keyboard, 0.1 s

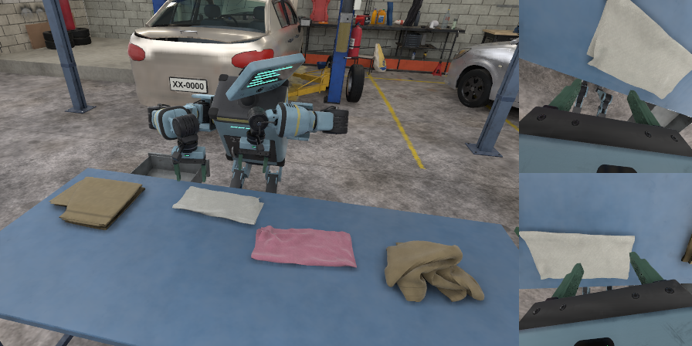R -240 619 997, 0 100 0, -100 0 3, 84. L -16 618 1077, -8 100 2, -100 -9 2, 84. Base. Camera 1588, 1 51 86, 100 -2 0

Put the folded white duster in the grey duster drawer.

R> d3 f3 s3 z3 L> a6 f2 z3
